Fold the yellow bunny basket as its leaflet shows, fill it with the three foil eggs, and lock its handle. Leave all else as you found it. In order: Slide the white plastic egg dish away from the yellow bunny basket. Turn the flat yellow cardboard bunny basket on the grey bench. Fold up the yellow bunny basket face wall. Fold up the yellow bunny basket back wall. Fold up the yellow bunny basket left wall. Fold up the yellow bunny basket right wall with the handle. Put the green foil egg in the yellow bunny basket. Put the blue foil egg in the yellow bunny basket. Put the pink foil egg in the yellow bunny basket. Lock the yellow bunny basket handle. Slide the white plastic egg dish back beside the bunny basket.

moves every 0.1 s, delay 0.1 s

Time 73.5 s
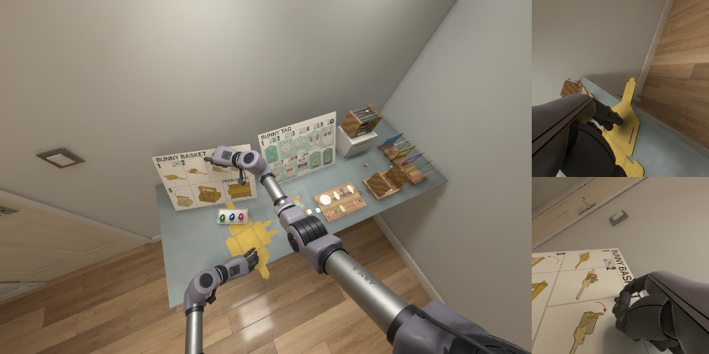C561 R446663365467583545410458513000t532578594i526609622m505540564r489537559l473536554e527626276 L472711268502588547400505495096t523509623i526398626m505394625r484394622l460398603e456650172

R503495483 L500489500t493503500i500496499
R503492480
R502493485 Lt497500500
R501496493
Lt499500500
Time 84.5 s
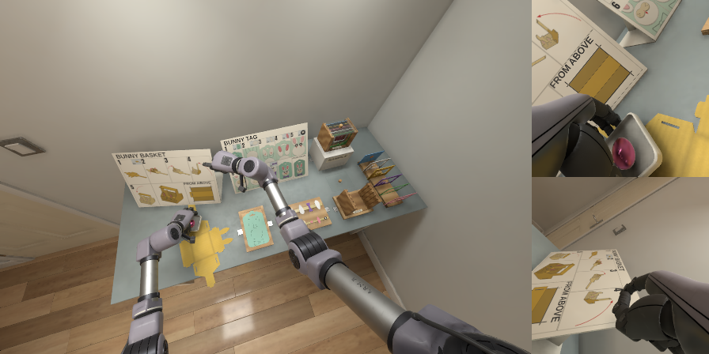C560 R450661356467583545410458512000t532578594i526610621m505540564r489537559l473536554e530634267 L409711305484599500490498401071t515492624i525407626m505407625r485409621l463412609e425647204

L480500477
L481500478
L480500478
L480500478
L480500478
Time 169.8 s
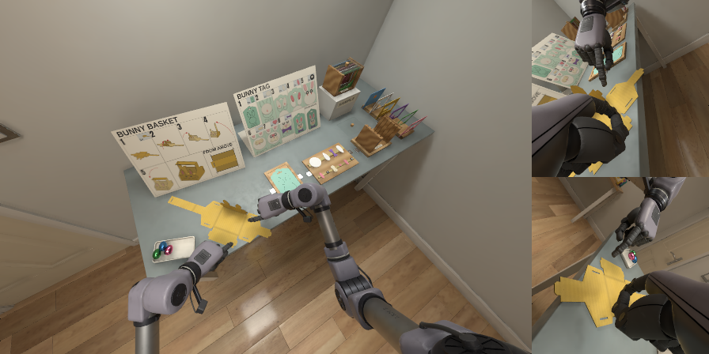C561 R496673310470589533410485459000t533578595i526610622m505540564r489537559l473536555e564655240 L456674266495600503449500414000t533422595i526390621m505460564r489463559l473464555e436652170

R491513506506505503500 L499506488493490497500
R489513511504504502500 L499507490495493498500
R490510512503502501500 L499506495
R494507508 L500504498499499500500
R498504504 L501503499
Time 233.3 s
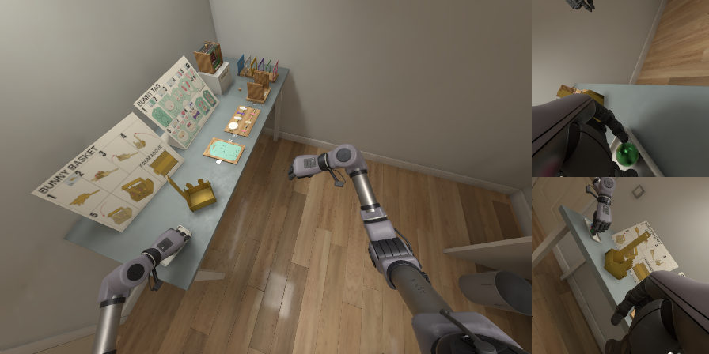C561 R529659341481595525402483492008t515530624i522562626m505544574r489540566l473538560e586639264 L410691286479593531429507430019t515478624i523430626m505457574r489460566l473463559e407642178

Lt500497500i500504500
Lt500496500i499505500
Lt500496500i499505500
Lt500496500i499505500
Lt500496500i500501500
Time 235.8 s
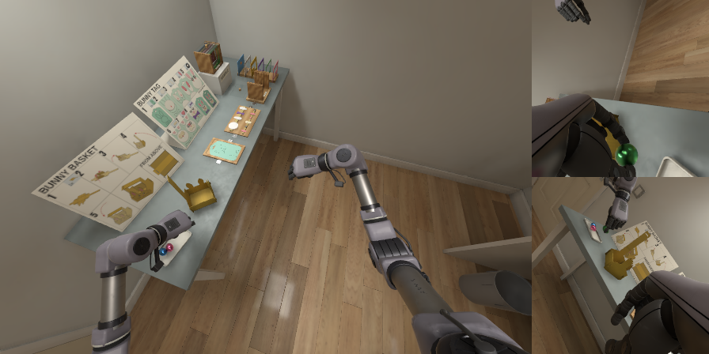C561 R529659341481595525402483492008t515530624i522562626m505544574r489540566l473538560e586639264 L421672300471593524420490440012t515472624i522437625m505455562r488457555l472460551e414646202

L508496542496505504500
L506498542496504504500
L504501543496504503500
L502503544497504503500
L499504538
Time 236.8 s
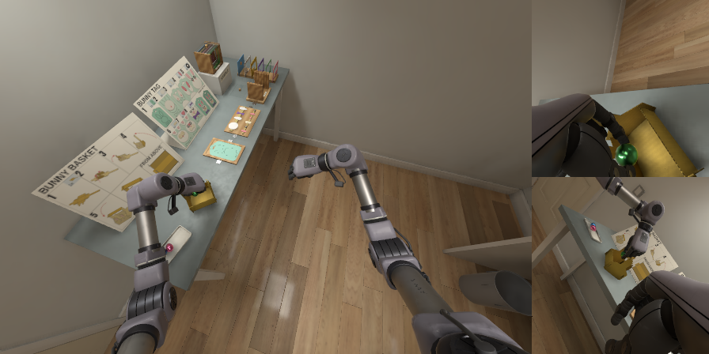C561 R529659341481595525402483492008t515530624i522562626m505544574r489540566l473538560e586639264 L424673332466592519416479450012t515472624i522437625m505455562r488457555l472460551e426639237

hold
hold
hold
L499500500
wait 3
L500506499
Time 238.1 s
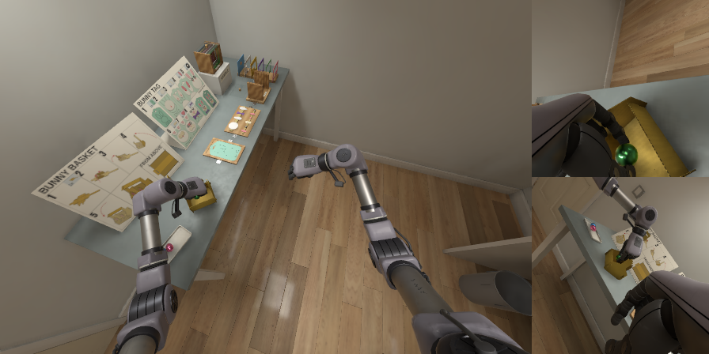C561 R529659341481595524402483492008t515530624i522562626m505544574r489540566l473538560e586639264 L423684332466592519417479449012t515472624i522437625m505455562r488457555l472460551e427640235

L500517500
L500511500
hold
L500501500
hold
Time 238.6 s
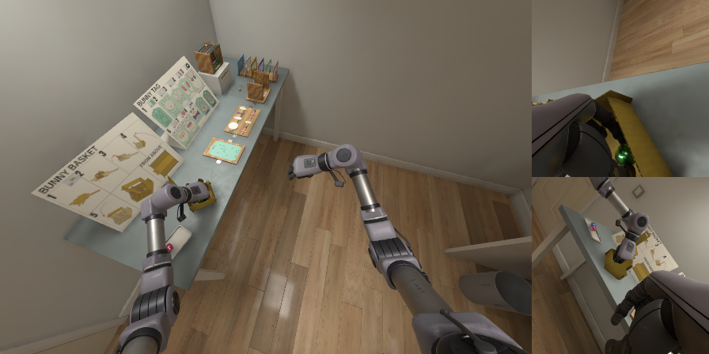C561 R529659341481595524402483492008t515530624i522562626m505544574r489540566l473538560e586639264 L423691332466592519417480449012t515472624i522437625m505455562r488457555l472460551e428641235

hold
Lt501495499i500505499
Lt499500500i500501500
Lt500501500i500499500
Lt500501500
Lt501501500i500499500
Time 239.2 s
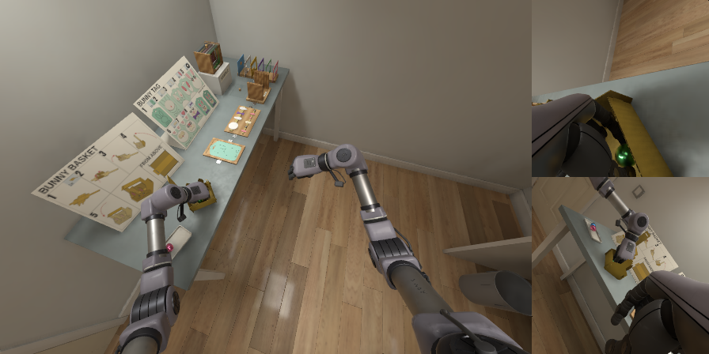C561 R529659341481595524402483492008t515530624i522562626m505544574r489540566l473538560e586639264 L423691332466592519417480449014t514474624i522435625m505455562r488457555l472460551e428641235

Li500499500
Lt500502500i500498500
Lt500501500
Li500498500m500501505r500502504l500501504
Li500498500m500502507r500501505l501502505
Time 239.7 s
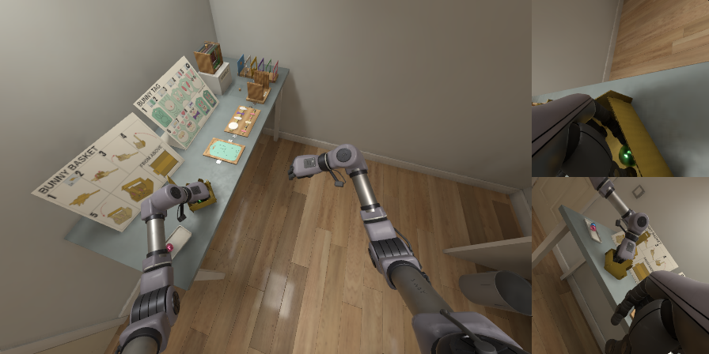C561 R529659341481595524402483492008t515530624i522562626m505544574r489540566l473538560e586639264 L423690332466592519417480449017t515475624i522433625m505455564r488458556l472461552e428641235

Lt500501500m500501508r500500506l501502505
Lm500500506r500501506l500501505
Lm500500504
Lm500500503r500502504
hold
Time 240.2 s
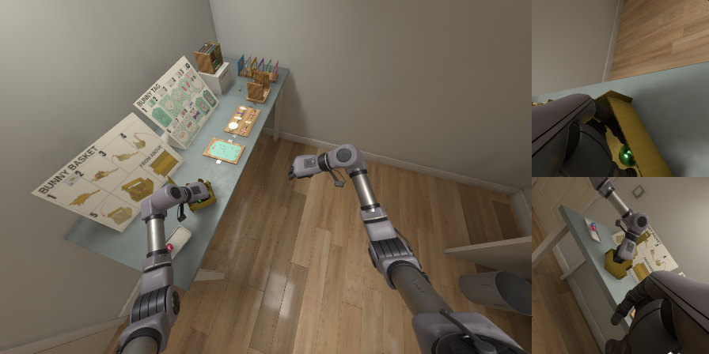C561 R529659341481595524402483492008t515530624i522562626m505544574r489540566l473538560e586639264 L423690332466592519417480449017t515476624i522431625m505457573r489460565l473463559e428641235

L500494500r500500501
L500484500
L500473501
L500462501
L500455498
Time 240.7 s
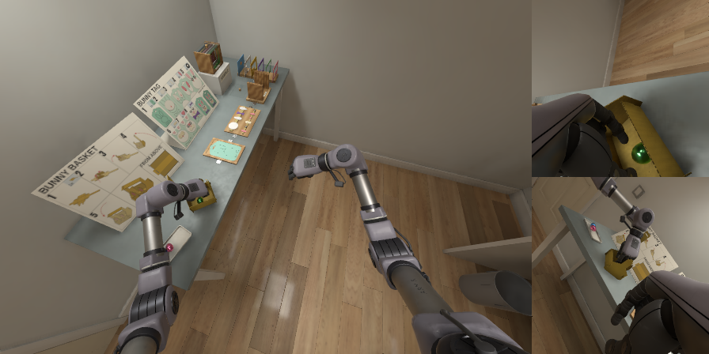C561 R529659341481595524402483492008t515530624i522562626m505544574r489540566l473538560e586639264 L423679332466592519417480449017t515476624i522431625m505457574r489460566l473463559e427640236

L500455494
L499455488
L498454483500499498500
L494456480501498497500
L489457478502497496500
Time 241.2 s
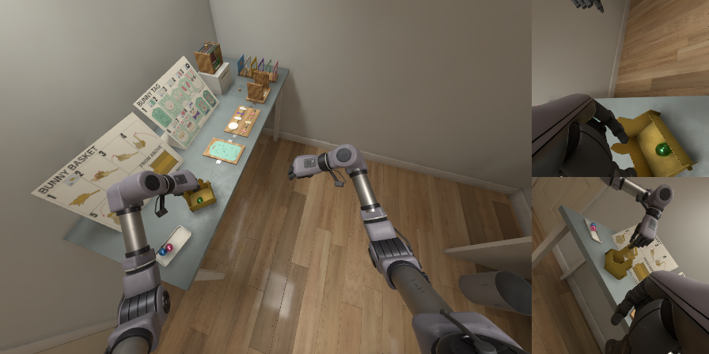C561 R529659341481595524402483492008t515530624i522562626m505544574r489540566l473538560e586639264 L422654325467592520417482447017t515476624i522431625m505457574r489460566l473463559e420638235

L482461477502496494500
L476466476502496493500
L470474476503495492500
L467483477504495492500
L465494480504495492500
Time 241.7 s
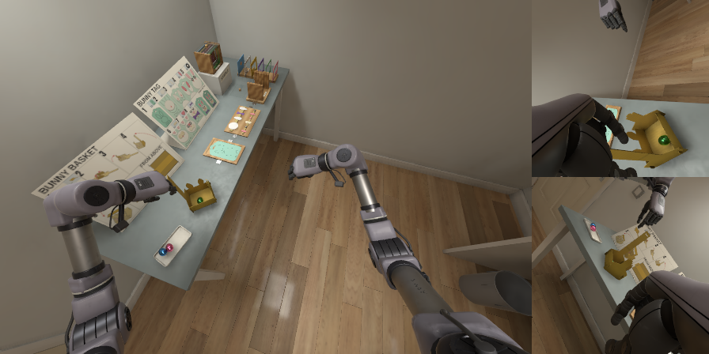C561 R529659341481595524402483492008t515530624i522562626m505544574r489540566l473538560e586639264 L409637312477595523420496440018t515476624i522431625m505457574r489460566l473463559e399631223

L462504483504495491500
L461515487503494491500
L462524491503494492500
L466533496504495493500
L471538501504496495500
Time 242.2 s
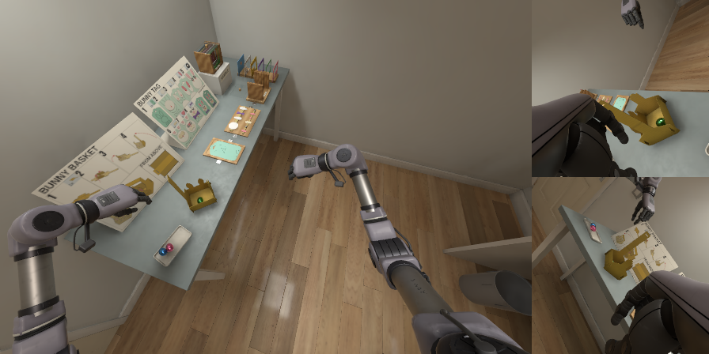C561 R529659341481595524402483492008t515530624i522562626m505544574r489540566l473538560e586639264 L391644307489596527426511433018t515476624i522431625m505457574r489460566l473463559e389626208

L476541504502497496500
L482543507501498498500
L487542510501499499500
L491539510
L494531509
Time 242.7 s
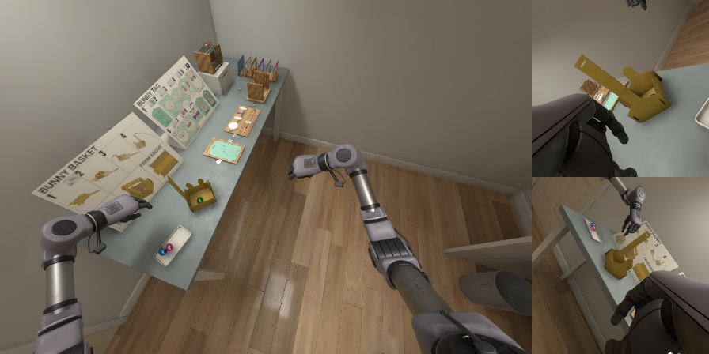C561 R529659341481595525402483492008t515530624i522562626m505544574r489540566l473538560e586639264 L380667310494595530430518431018t515476624i522431625m505457574r489460566l473463559e392630208

L496523507
L498514505
L500506502
hold
L500500500
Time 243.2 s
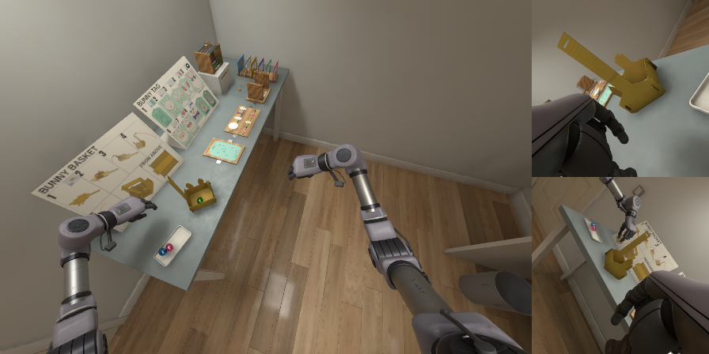C561 R529659341481595524402483492008t515530624i522562626m505544574r489540566l473538560e586639264 L379676313494595530430517431018t515476624i522431625m505457574r489460566l473463559e396632214

hold
B501498502
B503494505
B507488511
B511481517
B514475523
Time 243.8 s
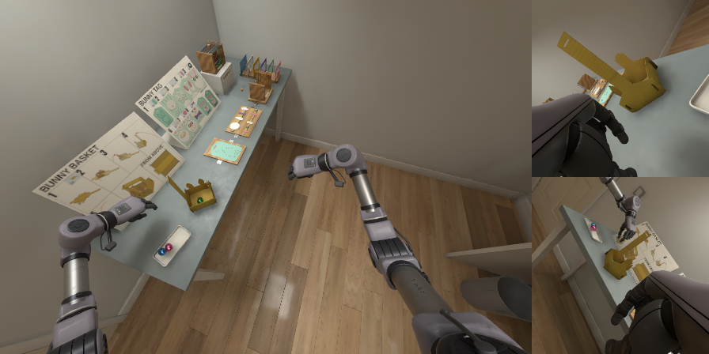C561 R529659343481595524402483490008t515530624i522562626m505544574r489540566l473538560e587639268 L379676313493595530431517430018t515476624i522431625m505457574r489460566l473463559e398632214

B518469528
B521464532
B524459538
B526455542
B529451546
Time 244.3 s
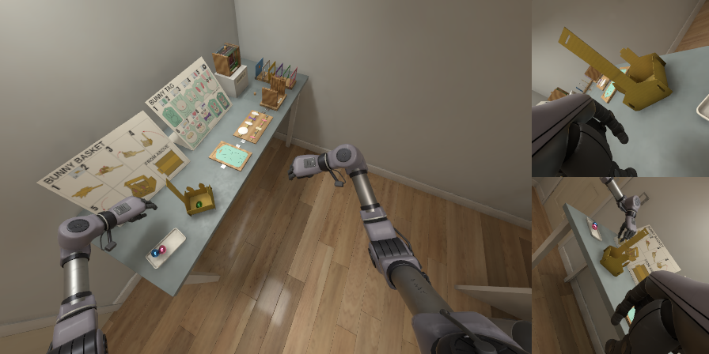C561 R531657347480595523402483487008t515530624i522562626m505544574r489540566l473538560e592637274 L382674311492595530434517427018t515476624i522431625m505457574r489460566l473463559e404630213

B531448548
B534444551
B536442554
B536442555
B537440557
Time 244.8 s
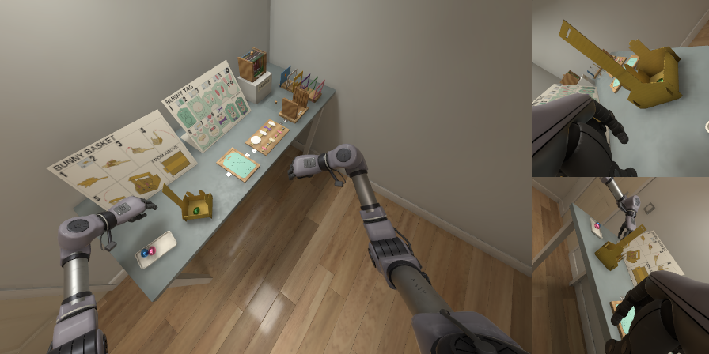C560 R530659347480595523403483485008t515530624i522562626m505544574r489540566l473538560e592639275 L382676309492595530435517426018t515476624i522431625m505457574r489460566l473463559e406632211

B537440556
B536441555
B536441555
B535442554
B533445551
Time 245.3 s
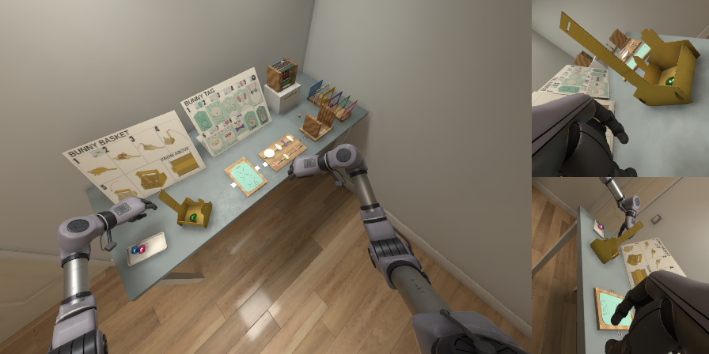C560 R530658349481595524402483488008t515530624i522562626m505544574r489540566l473538560e590638275 L380675314493595530433517428018t515476624i522431625m505457574r489460566l473463559e402631216

B532447549
B530450546
B527455542
B524460537
B521464533
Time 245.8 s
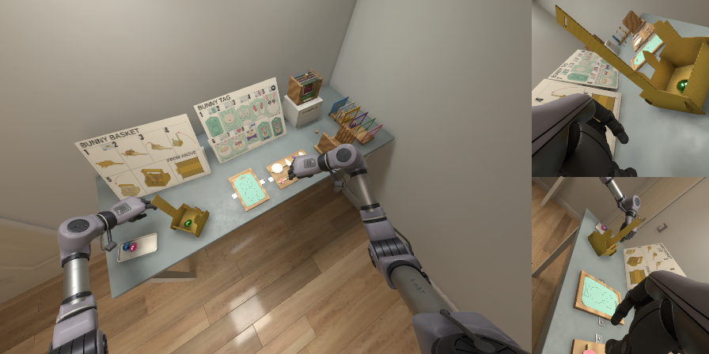C561 R528658341480595524402483488008t515530624i522562626m505544574r489540566l473538560e588638266 L378676306493595530433517428018t515476624i522431625m505457574r489460566l473463559e399632208

B517469528
B514476522
B511482517
B507488511
B503494505
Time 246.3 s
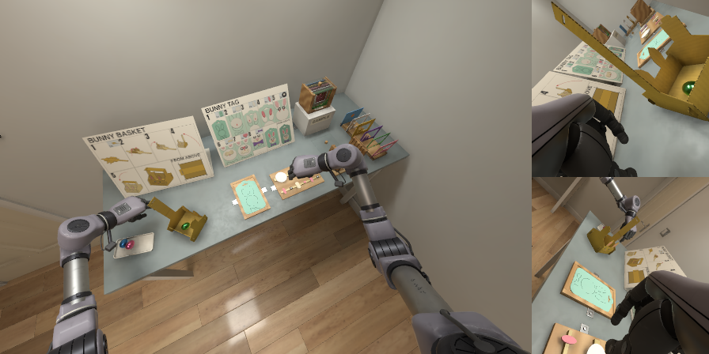C561 R530659339481595524402483491008t515530624i522562626m505544574r489540566l473538560e588639262 L380676309493595530431517430018t515476624i522431625m505457574r489460566l473463559e398633210

hold
hold
hold
hold
hold
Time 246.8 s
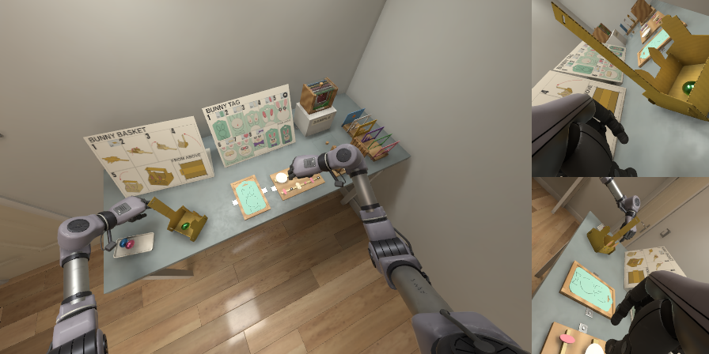C561 R530659337481595525402483492008t515530624i522562626m505544574r489540566l473538560e588639260 L380677309494595530430517431018t515476624i522431625m505457574r489460566l473463559e397633210

hold
L495500495500499500500t500501500i500498500
L490501488501498501500
L482502479502496501500i500499500
L475502472503495501500
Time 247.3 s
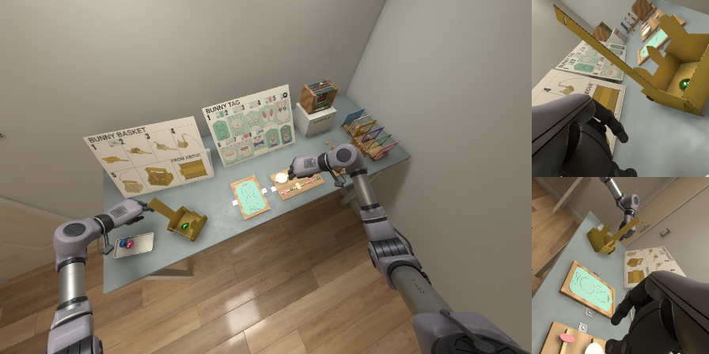C561 R531659337481595524402483492008t515530624i522562626m505544574r489540566l473538560e588639260 L375677304492595531432518429019t515477624i523429626m505457574r489460566l473463559e395632204

L472502469503495501500
L471503468503495502500
L472504469503495502500
L474504470502495501500
L477505474502495501500
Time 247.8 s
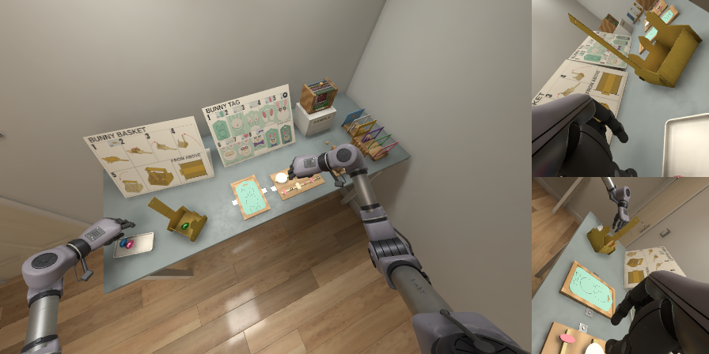C561 R530659337481595524402483492008t515530624i522562626m505544574r489540566l473538560e588639260 L359678287487593535439520423019t515477624i523430625m505457574r489460566l473463559e388628187

L482505481502496501500
L489504487
L493503492
hold
hold
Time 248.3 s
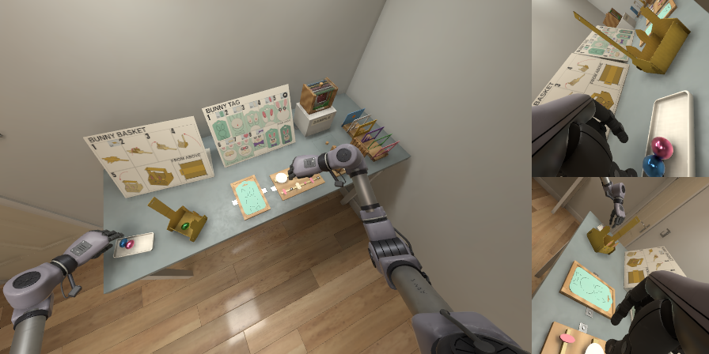C561 R530659337481595524402483492008t515530624i522562626m505544574r489540566l473538560e588639260 L353680281485592536441521422019t515477624i523430625m505457574r489460566l473463559e387626183

hold
L500500500
L500501500
L500505500
L500509500
L500515500
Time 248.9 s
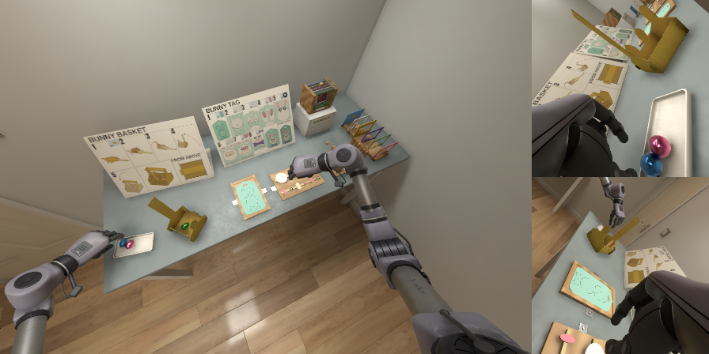C561 R530659337481595525402483492008t515530624i522562626m505544574r489540566l473538560e588639260 L353682281485592536441521422019t515477624i523430625m505457574r489460566l473463559e388627183

L499518499
L499518499
L499515500
L500511500
L501507500
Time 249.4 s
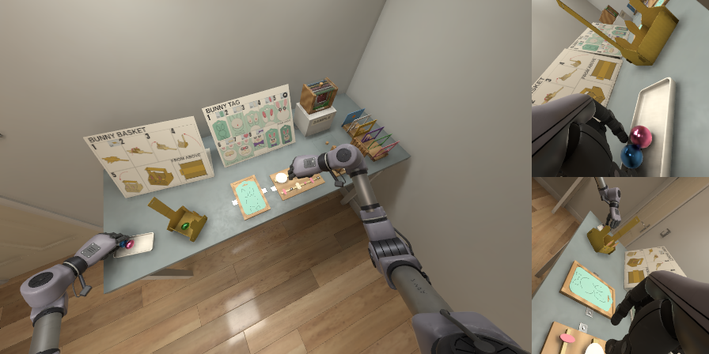C561 R530659337481595525402483492008t515530624i522562626m505544574r489540566l473538560e588639260 L353690281485592536441521422019t515477624i523430625m505457574r489460566l473463559e390630187

L500503500
hold
hold
Lt501501501
hold
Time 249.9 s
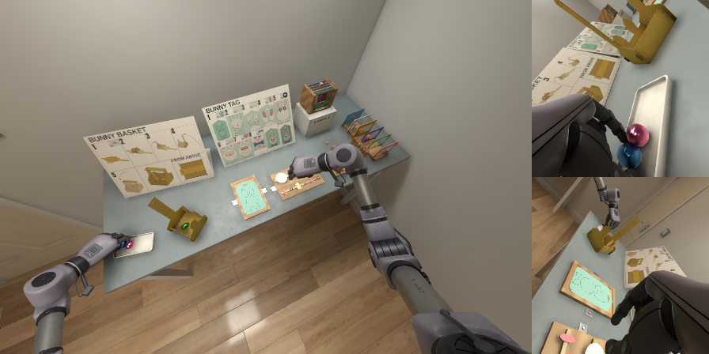C561 R530659337481595524402483492008t515530624i522562626m505544574r489540566l473538560e588639260 L353691281485592536441521422019t515477624i523430625m505457574r489460566l473463559e391631188

hold
Lt500499500i500501500
Lt500495500i500505500
hold
Lt500495500i499505500
Lt501498500i500502500
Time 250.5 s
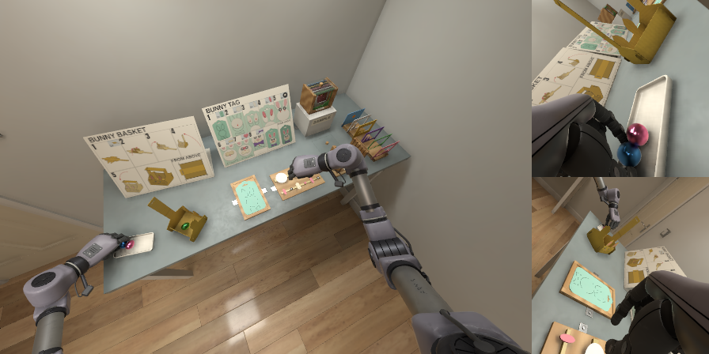C561 R530659337481595524402483492008t515530624i522562626m505544574r489540566l473538560e588639260 L353691281485592536441521422014t514474625i522433626m505457574r489460566l473463559e391630188

Lt501494498i500506498m500500499r500500499l500500499
Lt501490497i499510497m500500497r500500497l500500498
Lt501488497i499511497l500500497
L500500500t501491498i499508498m500500497r500500497
Lt502492498m500500497r500500497l500500498
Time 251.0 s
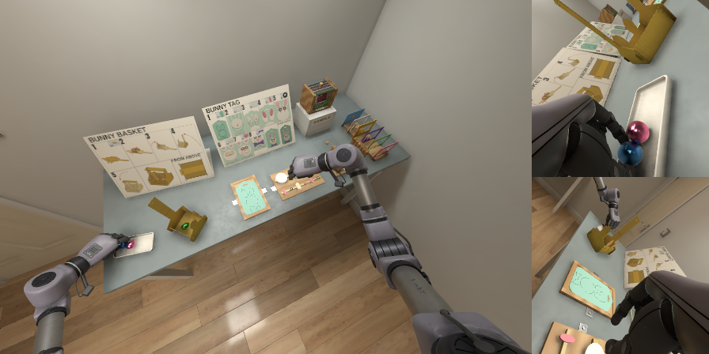C561 R530659337481595524402483492008t515530624i522562626m505544574r489540566l473538560e588639260 L353692281485592536441521422010t514471624i522436625m505456571r489460563l473463557e391631188

Lt502492498i499508498m500500497l500500498
Lt502491498m500500497r500500497l500500498
Li499509497m500500497l500499498
Lt501493499i499507498
Lt501498499i500502499m500500501r500500501l500500501
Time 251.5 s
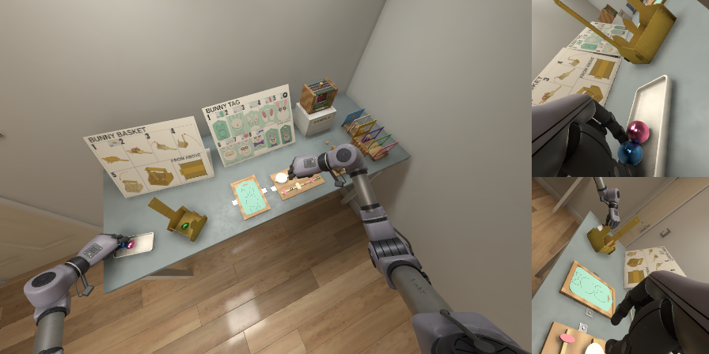C561 R530659337481595524402483492008t515530624i522562626m505544574r489540566l473538560e588639260 L353692281485592536441521422009t514471624i522436625m505456567r489460559l473462554e391631188

Lt500500499i500499500m500500502
Lt500501500i500499500
Li500499500
Lt500501500i500499500
Lt500503500i500497500
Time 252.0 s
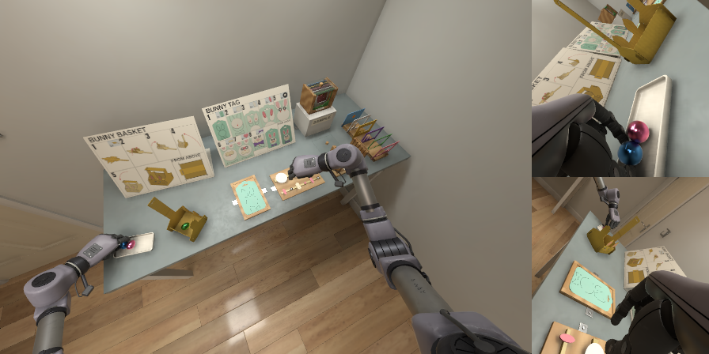C561 R530659337481595524402483492008t515530624i522562626m505544574r489540566l473538560e588639260 L353692281485592536441521422012t514473624i522434625m505456568r489460560l473462555e391631188

hold
Lm500500501r500500502l500500501
Lt500502500i500499500m500500504r500500504l500500503
Li500499500r500500503
Lm500500502
Lt501501500
